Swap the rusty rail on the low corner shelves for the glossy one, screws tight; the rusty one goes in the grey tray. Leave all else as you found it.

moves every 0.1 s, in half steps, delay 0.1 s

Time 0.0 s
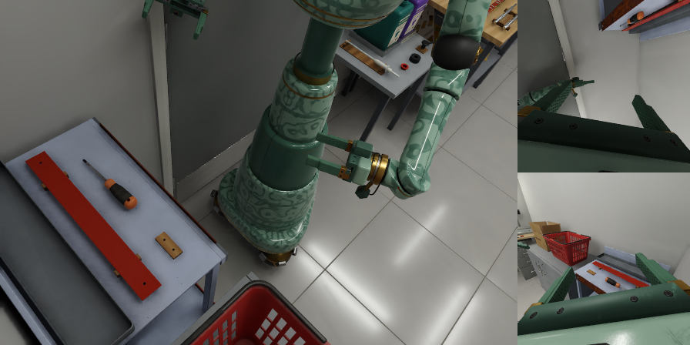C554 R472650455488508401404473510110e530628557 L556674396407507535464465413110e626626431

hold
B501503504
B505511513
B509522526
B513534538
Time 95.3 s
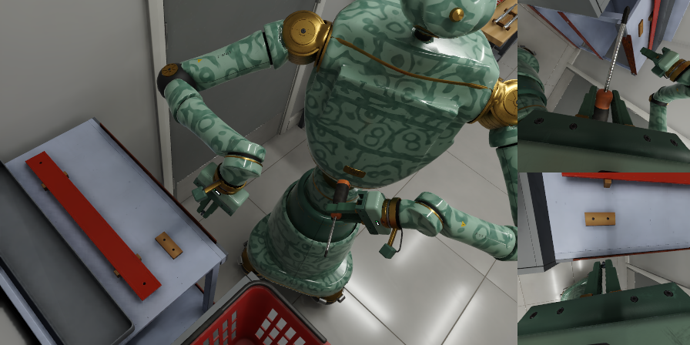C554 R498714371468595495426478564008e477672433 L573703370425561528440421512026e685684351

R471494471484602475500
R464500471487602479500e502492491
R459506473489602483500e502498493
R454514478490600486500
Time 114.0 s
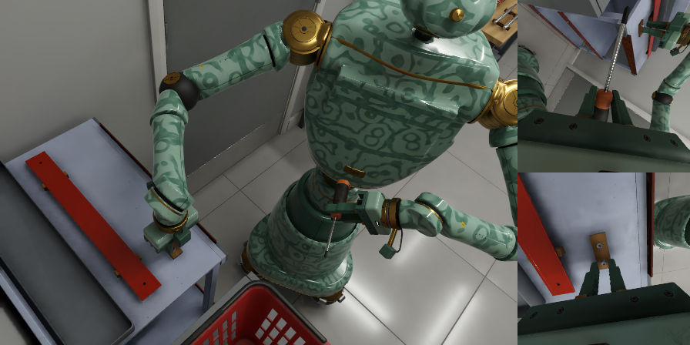C554 R483724354500600500570500572018e480672425 L573703370425561528440421512026e685684351

R459474575494494495500
R454486591494494495500
R456492598
R462496603
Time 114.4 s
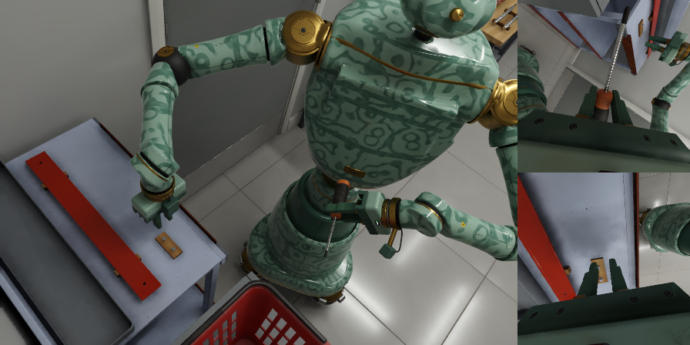C554 R474719369502600496567501574021e474667441 L573703370425561528440421512026e685684351

R465498606502500499500
R466504612504504501500
R470508611505506503500
R480508589505506503500
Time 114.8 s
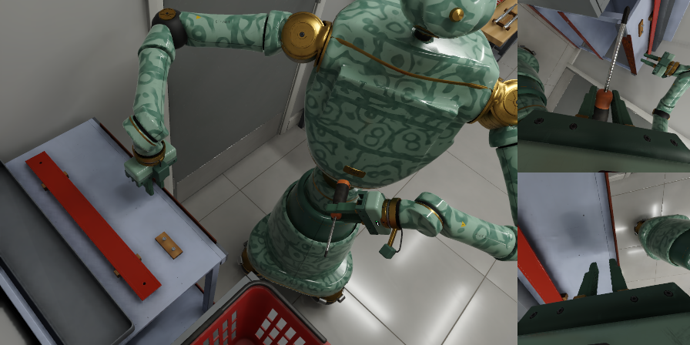C554 R467720391501600497568501573021e471657462 L573703370425561528440421512026e685684351

R488504560505504503500
R494502529504502501500
hold
hold
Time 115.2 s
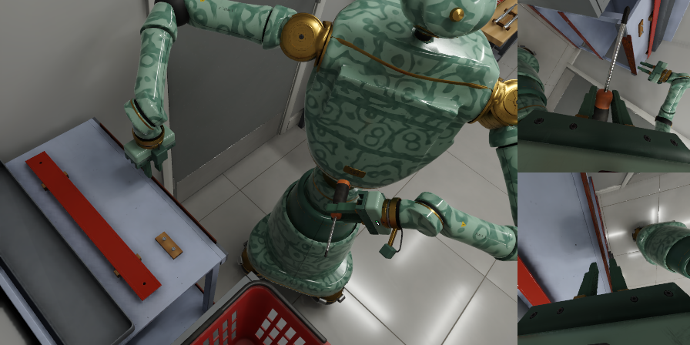C554 R465720402500600500570500572021e472648472 L573704370425561528440421512026e685684351

hold
R500514500
R500528500
R500536500
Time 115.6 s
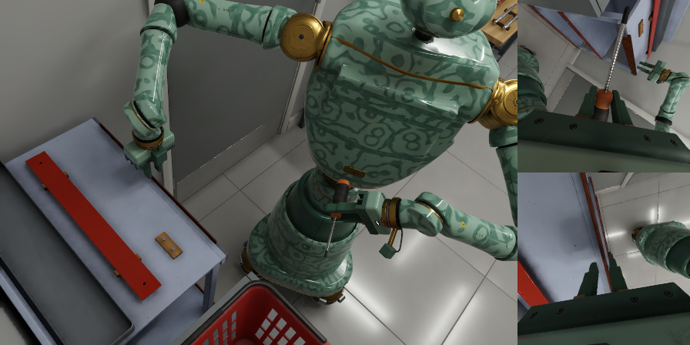C554 R465723402500600500570500572021e472648471 L573703370425561528440421512026e685684351

R498532499
R500526500
R502518499
R500508500
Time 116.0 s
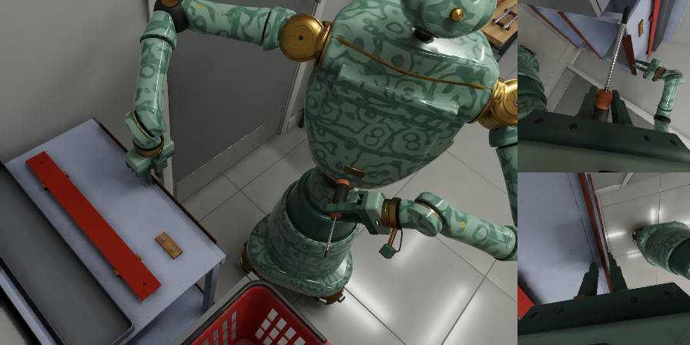C554 R464729402500600500570500572021e472651470 L573703370425561528440421512026e685684351

hold
hold
R501498502500500500479
hold
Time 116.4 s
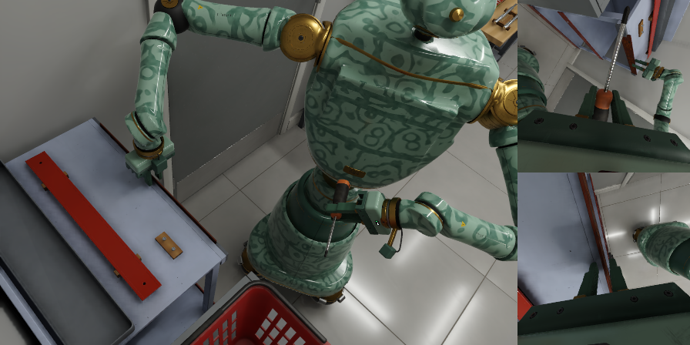C554 R464730401500600500570500572019e472651470 L573703370425561528440421512026e685684351

hold
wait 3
R500490500
R500480500
R500466500
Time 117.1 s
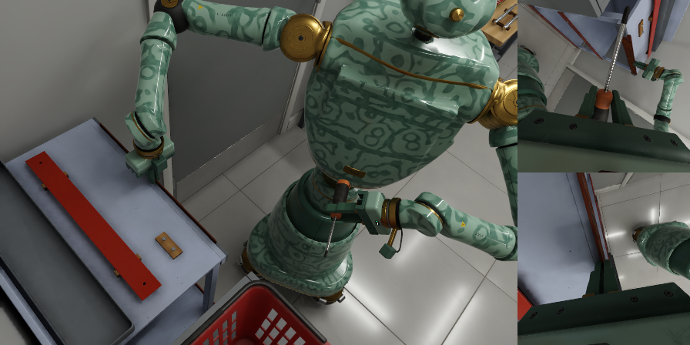C554 R464729402500600500570500572003e472651470 L573704370425561528440421512026e685684351

R500452500
R494436495497500503500
R483426486493502506500
R458434462485502513500
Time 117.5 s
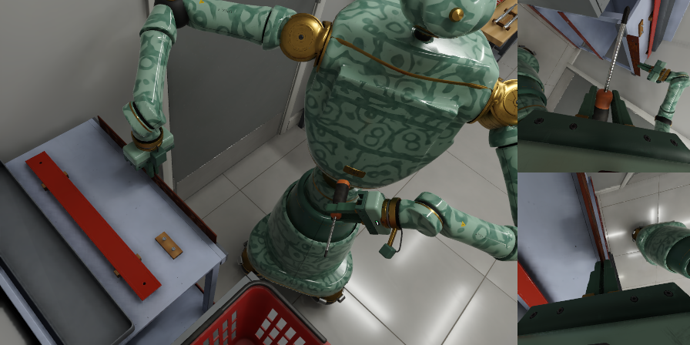C554 R464720401500600500570500571004e472648471 L573703370425561528440421512026e685684351

R435452444478502519500
R416464427473502522500
R405472418472504525500
R400478409471502527500
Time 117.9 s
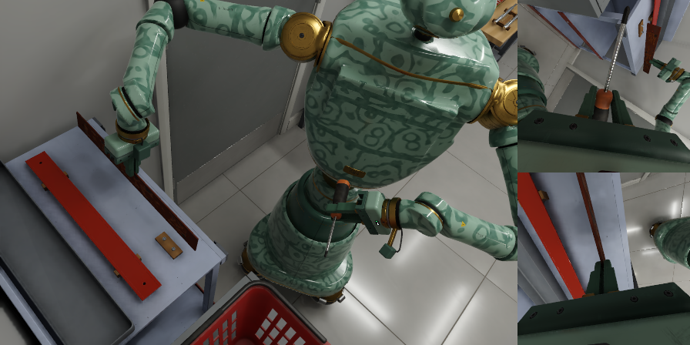C554 R452709391488598486570518569004e471649469 L573703370425561528440421512026e685684351

R401480404471502529500
R402486400473500529500
R405492399473500529500e505542426
R414500400473500529500
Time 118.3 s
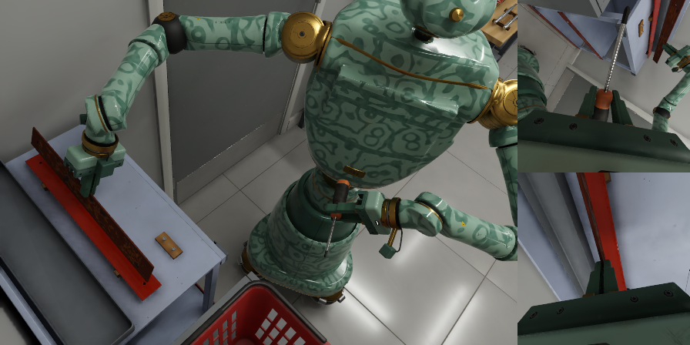C554 R431706371470590468565543563004e471659457 L573703370425561528440421512026e685684351

R426504405475500528500
R446508424480498525500
R464508448485498519500
R482502474
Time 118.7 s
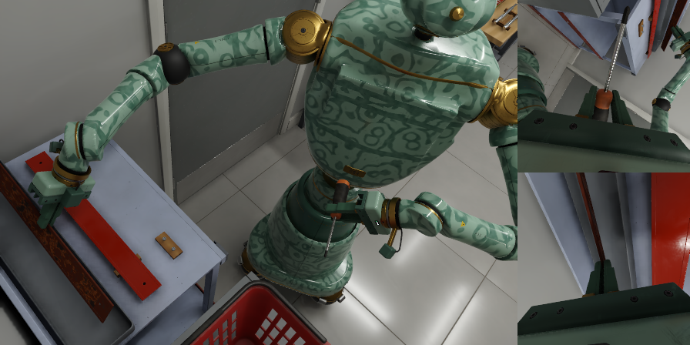C554 R415708352456577455554563555004e474667441 L573704370426561528440421512026e685684351

hold
R502496499499500502500
hold
hold
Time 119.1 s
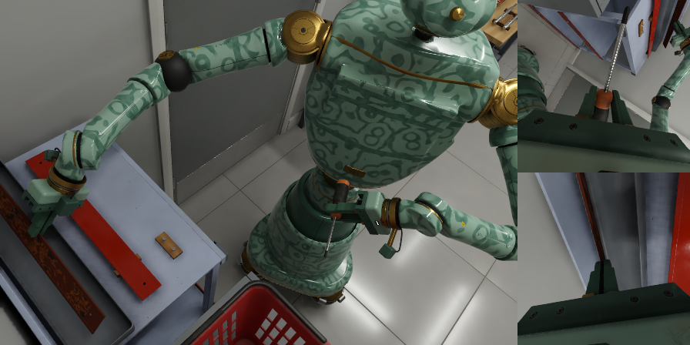C554 R413708349452573452551568553003e475668438 L573703370425561528440421512026e685684351

R494508495
R489522491
R484538482
R482546480
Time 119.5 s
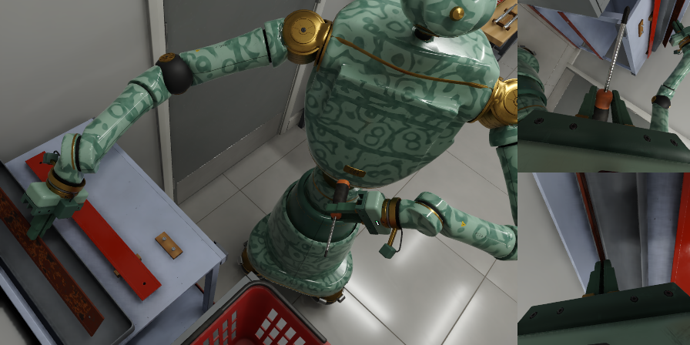C554 R412711347453573451551568553003e476669436 L573703370425561528440421512026e685684351

R487542485
R496532495
R500520500
R501514502498500501526
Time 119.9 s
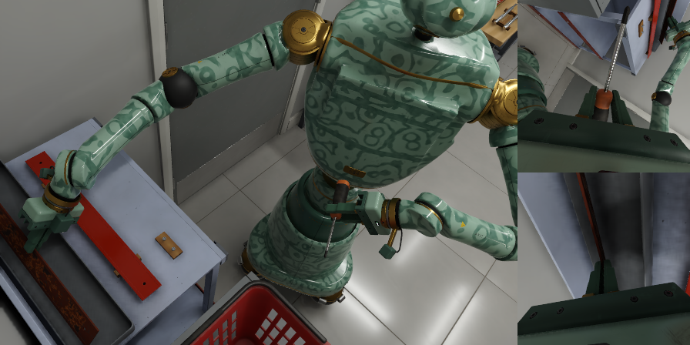C554 R409720344453573451551568553003e479672428 L573704370426561528440421512026e685684351

hold
R501502502500500500500
hold
hold
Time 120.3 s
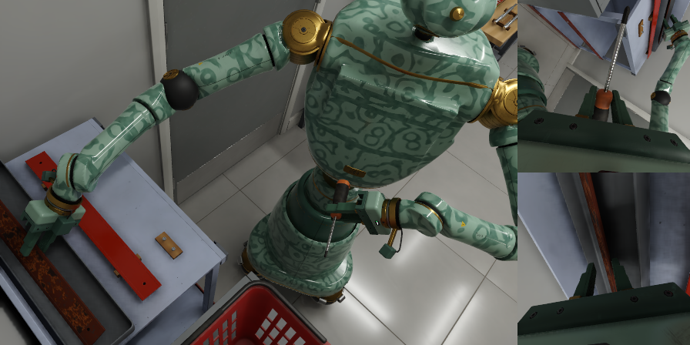C554 R409722344452573451551568552030e479672428 L573703370425561528440421512026e685684351

hold
R502500501
R503504503503500497500
R504508505507500494500
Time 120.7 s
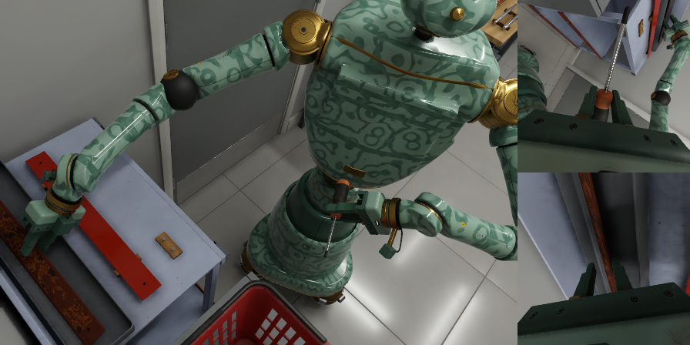C554 R409722345453573451551568553030e479673428 L573704370425561528440421512026e685684351

R506510505510500491500
R507510504510500491500
R505504503507500494500
hold
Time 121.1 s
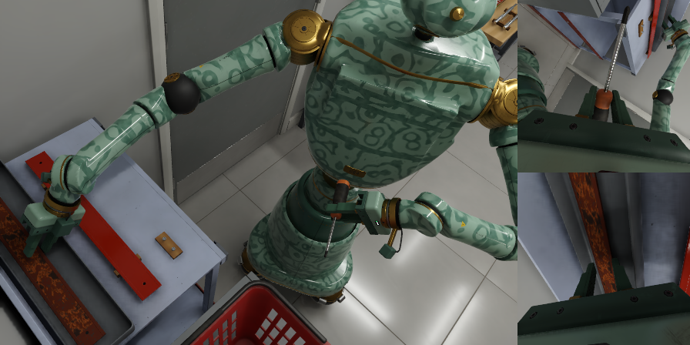C554 R410725345457579456555561557029e480671424 L573704370425561528440421512026e685684351

hold
R501496504
R506492507
R510476514
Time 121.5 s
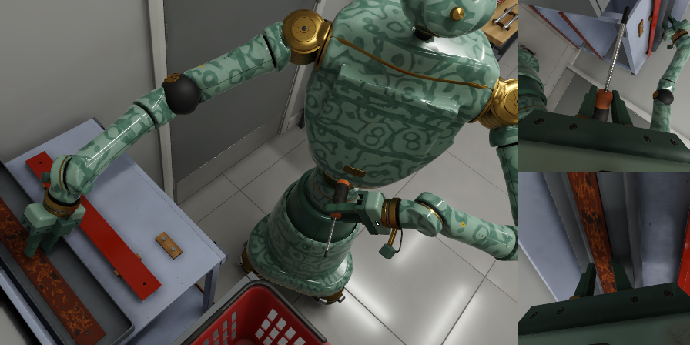C554 R410724346458579457555561557029e480671424 L573704370425561528440421512026e685684351

R516460518
R522444525501500498500
R527440528505500494531
R535456535513500486500
